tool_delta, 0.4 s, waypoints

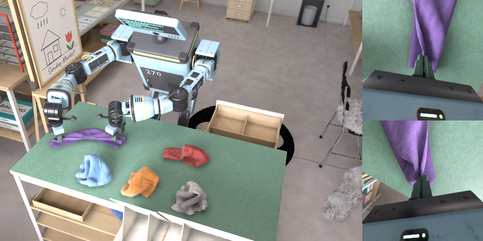R -583 1184 1297, -8 99 13, 49 15 -86, 2. L -299 1186 1314, -10 99 14, 46 -7 89, 2. Base. Camera 2019, 2 63 78, 100 -4 0

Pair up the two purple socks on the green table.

R500501501500500499499 L500499501500500501499 B500500500
